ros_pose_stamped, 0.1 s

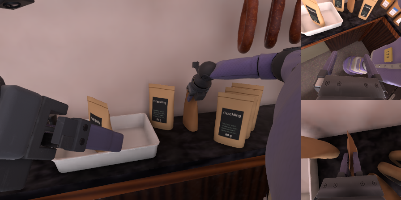R 355 -546 136, 44 -47 -77, -73 -68 0, 11. L 267 45 304, 5 -79 -61, -98 -16 11, 68. Camera 118 144 406, 50 -79 -36, -85 -53 -2
right_pose: {position: {x: 0.3548, y: -0.5455, z: 0.1358}, orientation: {x: 0.862, y: -0.374, z: 0.315, w: 0.136}}
right_gripper: {position: 0.0108}
left_pose: {position: {x: 0.2665, y: 0.0452, z: 0.3042}, orientation: {x: 0.698, y: -0.564, z: 0.300, w: 0.324}}
left_gripper: {position: 0.0680}

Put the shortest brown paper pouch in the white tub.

right_pose: {position: {x: 0.3503, y: -0.5313, z: 0.1640}, orientation: {x: 0.861, y: -0.373, z: 0.318, w: 0.135}}
right_gripper: {position: 0.0088}
left_pose: {position: {x: 0.2663, y: 0.0455, z: 0.3043}, orientation: {x: 0.698, y: -0.564, z: 0.301, w: 0.324}}
